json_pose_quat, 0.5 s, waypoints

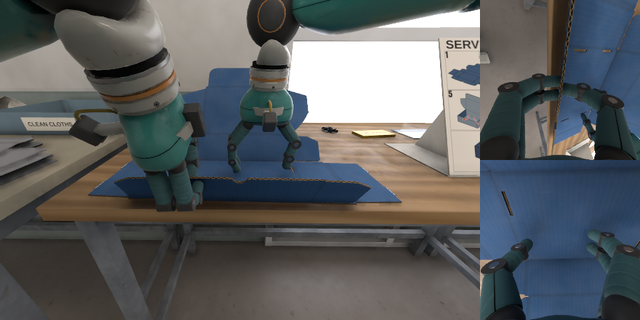R 526 -50 31, 14 0 -99, 2 100 0, 86, tips 0 -52 146, 12 50 147, -12 51 147. L 419 66 47, 42 -7 -90, 91 1 42, 0, tips 0 9 128, 12 -6 130, -12 -7 130. Base. Head -1 26. Camera 192 -1 199, 90 -2 -44, -2 -100 0
{"right": {"position": [0.526, -0.050, 0.031], "rotation": [0.070, 0.011, 0.997, 0.001], "gripper": 0.086, "thumb": [0.000, -0.052, 0.146], "index": [0.012, 0.050, 0.147], "middle": [-0.012, 0.051, 0.147]}, "left": {"position": [0.419, 0.066, 0.047], "rotation": [0.178, 0.694, 0.687, 0.126], "gripper": 0.000, "thumb": [0.000, 0.009, 0.128], "index": [0.012, -0.006, 0.130], "middle": [-0.012, -0.007, 0.130]}, "base": [0.000, 0.000, 0.000], "head": [-0.016, 0.452]}

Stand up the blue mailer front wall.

{"right": {"position": [0.526, -0.051, 0.032], "rotation": [0.070, 0.011, 0.997, 0.002], "gripper": 0.085, "thumb": [0.000, -0.051, 0.146], "index": [0.012, 0.051, 0.147], "middle": [-0.012, 0.050, 0.147]}, "left": {"position": [0.419, 0.065, 0.047], "rotation": [0.176, 0.692, 0.688, 0.127], "thumb": [0.000, 0.004, 0.126], "index": [0.012, -0.002, 0.128], "middle": [-0.012, -0.002, 0.128]}, "base": [0.000, -0.001, 0.000]}
